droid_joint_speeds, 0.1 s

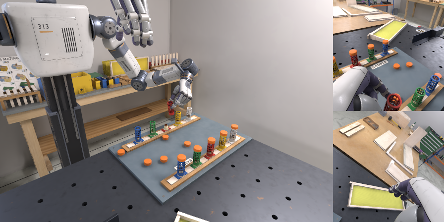R joints 112 10 -88 73 -104 85 -116, 633 31 1338, 0 0 -100, 100 0 0, 96, tips 15 -12 123, 21 106 124, 4 106 125, -13 107 122, -28 104 102. L joints -1 29 29 101 79 -98 -13, 410 354 1007, -23 -59 -77, -94 35 1, 10, tips 15 -29 124, 16 -63 125, 7 -45 63, -10 -42 56, -22 -41 51. Torso joints 833. Base. Camera 1039 -214 1378, -69 59 -43, 65 76 1

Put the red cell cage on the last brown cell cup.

[-0.01, 0.01, 0.00, 0.03, -0.01, 0.00, 0.02, 0.00, 0.000, 0.000, 0.000, 0.000, 0.000, 0.000, 0.000, 0.000, 0.000, 0.000, 0.000, 0.000, 0.000, 0.000, 0.000, 0.19, -0.05, -0.31, -0.60, 0.18, -0.15, -0.48, 1.00, 0.000, 0.000, 0.000, 0.000, 0.000, 0.000, 0.000, 0.000, 0.000, 0.000, 0.000, 0.000, 0.000, 0.000, 0.000, 0.008, 0.000, 0.000, 0.00]
